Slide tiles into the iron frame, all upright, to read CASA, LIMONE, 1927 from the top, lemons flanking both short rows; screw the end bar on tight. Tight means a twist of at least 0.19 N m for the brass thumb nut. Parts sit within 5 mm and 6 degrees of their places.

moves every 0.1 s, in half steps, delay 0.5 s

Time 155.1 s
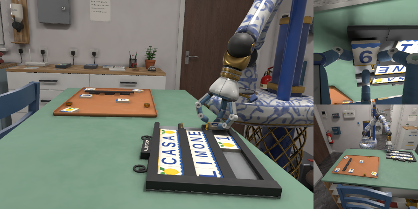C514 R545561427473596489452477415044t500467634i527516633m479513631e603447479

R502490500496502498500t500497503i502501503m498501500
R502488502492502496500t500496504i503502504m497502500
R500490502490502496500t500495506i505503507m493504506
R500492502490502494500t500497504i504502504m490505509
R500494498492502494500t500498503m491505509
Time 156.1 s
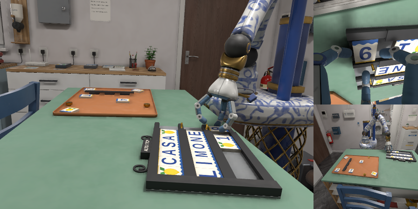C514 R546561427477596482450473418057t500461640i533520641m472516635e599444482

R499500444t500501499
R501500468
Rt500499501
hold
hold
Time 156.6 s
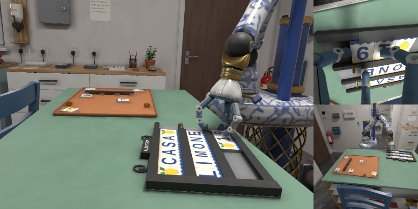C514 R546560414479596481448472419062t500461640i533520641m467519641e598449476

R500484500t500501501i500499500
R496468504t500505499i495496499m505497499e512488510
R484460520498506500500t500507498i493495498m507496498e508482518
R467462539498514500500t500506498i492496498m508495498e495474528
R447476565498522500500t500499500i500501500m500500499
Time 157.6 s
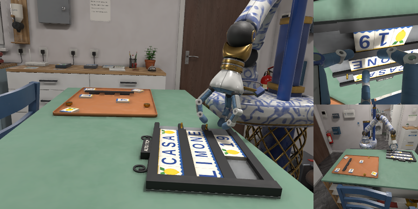C514 R542553411478596480445471422049t500467639i528516639m472516639e599449477

R426500591494530500500
R426500591496530500500e468496519
R426498591494530500500t500501500e466498517
R426498591494530500500e460498521
R426500591494530500500t500499500e456500523
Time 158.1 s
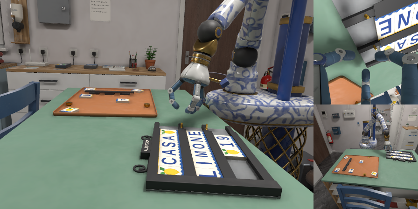C514 R522551435473595482425468442048t500466638i527515637m473516637e590443485

R424500591494530500500e456504523
R426498591492530502500e456506523
R426498591492530502500e454508525
R426498591492530502500
R424500591492530502500
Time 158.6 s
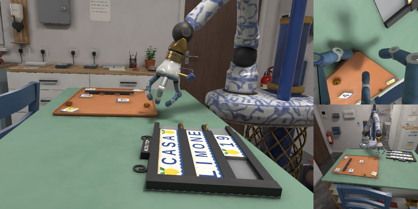C514 R501551460470594485411466468057t500464638i532518638m468519638e579441492

R426500591492530502500
R426500591492530502500
R426498591490530502500
R426500589490530502500
R426500591490530504500e446534525
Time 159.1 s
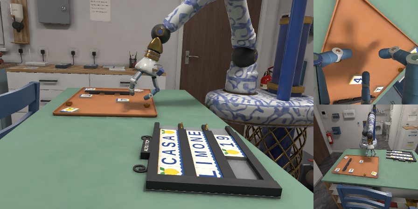C514 R480551485465593487406465497058t500463638i532518638m468519638e566443499

R424500591490530504500
R426500591490528504500
R424500593490528504500
R426500591490530504500
R426502591488530504500
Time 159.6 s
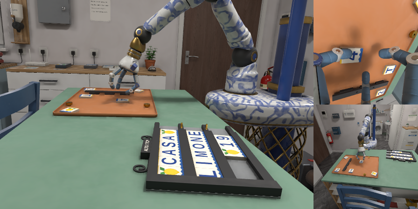C514 R461551508462592489409466524058t500463638i532518638m468519638e551449506

R424502593488528506500
R422502593488528506500
R422500593488530506500
R424504589490528506500
R439518573490522506500
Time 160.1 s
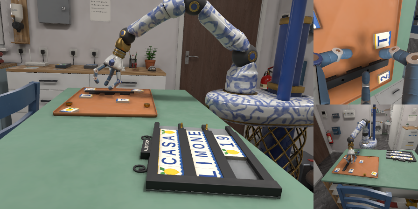C514 R440551533458590492420468551058t500463638i532518638m468519638e535462516

R457528551492516506500
R478518526496508504500
hold
R496500498
R498500498
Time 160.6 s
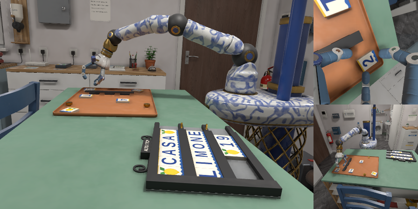C514 R417552561454589494440474576058t500463638i532518638m468519638e521484536

hold
hold
R498514494
R498530492500502500500
R498530494
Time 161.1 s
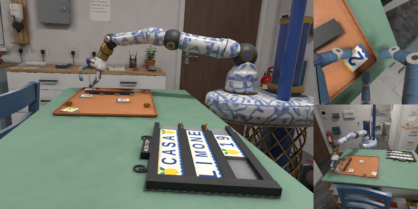C514 R412556567452588494446476581058t500463638i532518638m468519638e519497546

R500524498t500502499i498499497m502498497
R500516502t500506494i496498494m504497494
R498514500m503497496
R496514500i496498497m503496498
R496514498t500501499i497498499
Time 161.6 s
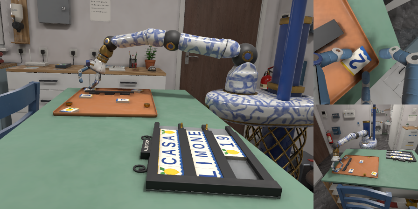C514 R411559566452588494447476581058t500463638i532518638m468519638e519498545

Rm502497500
R496512498t500500502m501498499
R496502500t500501503i497498498m503495498
R498490498498496500500t500502502i496498498m504495498
R514468482502488498500t500503499i495497498m505494498
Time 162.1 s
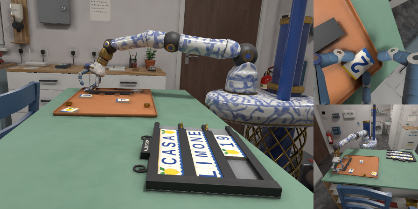C514 R411562566452588496447475581048t500468633i528516633m473518633e518500545

R537448463508480496500t500505496
R561458437516468490500t500506496m504496499e522400414
R577478419520456484500t500505497m504495499e530412407
R586492414520452482500e535422417
R588496414520452482500
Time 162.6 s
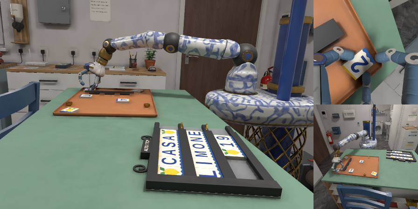C514 R411562566453588495446475581045t500467636i524513631m474517632e518500545

R586498414518450482500
R586500414516450482500
R586502414516448482500
R586502414514448480500
R586502414512448480500
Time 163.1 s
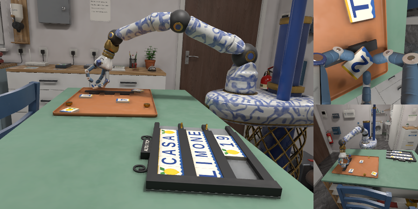C514 R428554549462592495422471555042t500467634i520511630m474518633e525475524

R586502414510448482500
R586502414508448482500e541476463
R584504415506448482500m503493498e539480465
R584504415504446482500
R586502416502446482500
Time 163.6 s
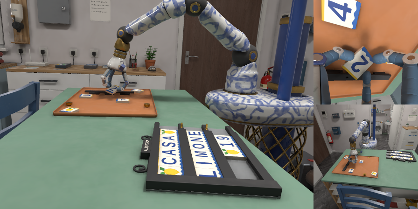C514 R452554526478597495403478508042t500467634i520511630m474518633e538461510

R586500416502448482500
R584496415500448482500
R584494415498446482500
R584494415496446482500
R584496415494448482500e524496480
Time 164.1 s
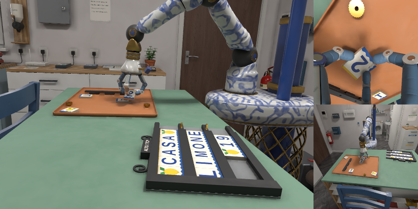C514 R475556503494600496409493459043t500467634i520511630m474517634e550453501

R586496414492448482500
R584494413490448482500
R584494415488450482500
R584496415486450482500
R581498417484450482500
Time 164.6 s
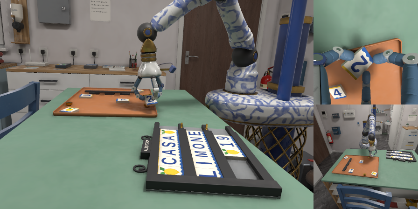C514 R499555480511599497440504420043t500467634i520511630m473517634e558448497

R581498417482452484500
R581500417480452484500e506516474
R584500415478452482500e505520470
R579502417478456482500
R565506435482464486500
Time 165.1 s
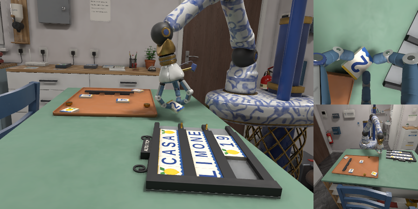C514 R523554456528596498486502401043t500467634i520511630m473517634e563448492

R545510455486474490500
R524506476
R506502492496498498500
R500500500498500500500
hold
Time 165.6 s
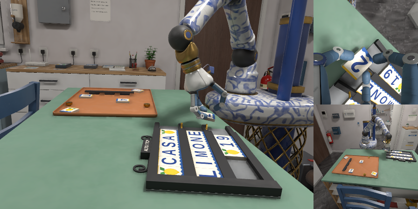C514 R546554433544590499531483406043t500467634i520511630m473517634e565453485

hold
R496508502498504492500
R494518504496506484500
R494524504496504488500
R498522502
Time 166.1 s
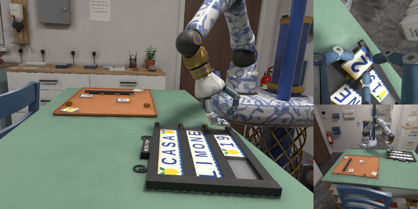C514 R553555427548587499541476412043t500467634i520511630m473517634e564456482

R502516500
R500510500t500504498m504496498
Rt500501499m501498499
R500500500500500502500t500499501m499500501
R502498500498500508500t500498502i501501500m498500502
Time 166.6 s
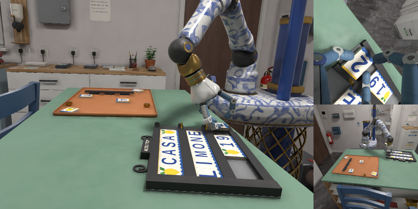C514 R552559428555583496536471411043t500467634i520511630m473517634e560459482

R502496500494502512500i502501500m497501503
R504494502492502518500t500496504i506503501m496502505
R504494502490500526500t500496506i512507510m494503507
R506496502487500530500t500498504m496501504
R506496504487502530500t500498502i508505508
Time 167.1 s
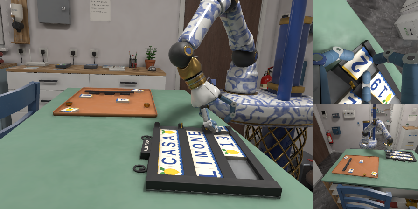C514 R552561427554584495537471412043t500467634i520511630m474517634e559460481

R506498504488502528500t500498501
R504498500490500526500t500499500
R500498480494500518500t500501499
R499500458e514510476
R495500434m499500500e505526460
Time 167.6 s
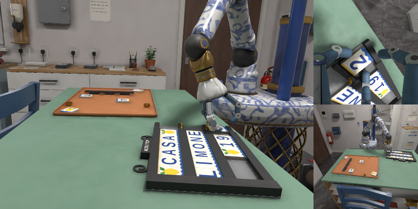C514 R553561427535593486542471414059t500462641i531518639m467520641e566451486

R495498422t500499501e499536454
R495500430e499534460
R497500444
R499500468
hold
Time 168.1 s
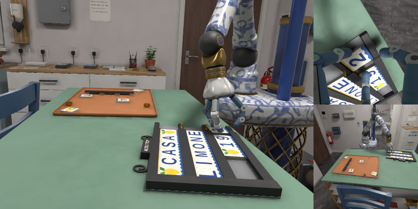C514 R553560423520596479546472416061t500462640i533519641m467519641e574446487

R500500498
Rt500501500
R500498498t500503498i499499498m502499498
R498486498t500506499i495497499m505497499
R498472502500502498500t500512496i487493496m513493496
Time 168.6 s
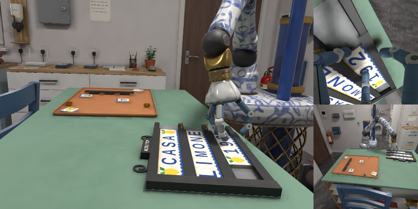C514 R552560407520596480546473416062t500460641i533519641m466519641e574454478

R490462524502518496500t500517494i481489492m520489492
R481464550508536492500i483491492
R469478577514558486500t500492501i509505501m491505501
R458496595518576482500t500490500i513507501m487507501
R456502605518582480500t500487503i516509505m484509505
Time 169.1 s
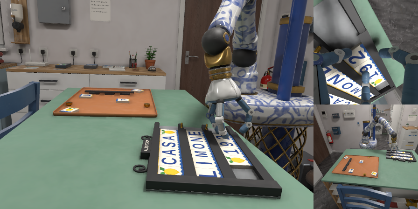C514 R552558407520596479546472415056t500463640i531518640m469518640e574454478

R456502607520582480500t500495501e501480530
R456500607520584480500
R456496605522584482500
R454496609522582480500
R454496607520582482500
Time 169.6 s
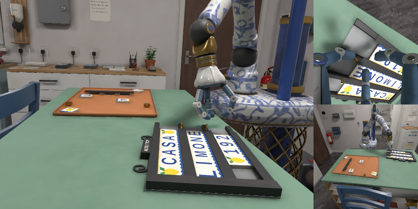C514 R544552425520596479496480402046t500467637i526515636m474515636e575446487

R456498605522582482500
R456498607522582482500e488500508
R456500605522582482500
R456502603522582482500
R456504605522582482500
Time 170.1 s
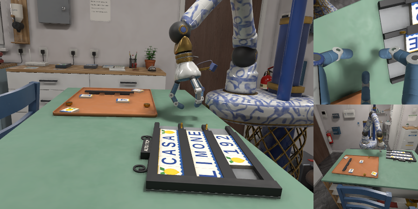C514 R531552455522596480425503434057t500464638i532518638m468518639e574441496

R456506605522582482500
R456504605524582484500
R454502603522580484500e458528495
R456498605522582484500
R454496607524582484500
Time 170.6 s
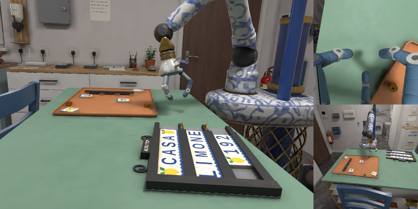C514 R519552484523596481404525510057t500464638i532518638m468518639e569441500

R454496607524582484500
R456498605522584484500
R456498605522584486500
R456500605524582486500e438556523
R456502605524580486500
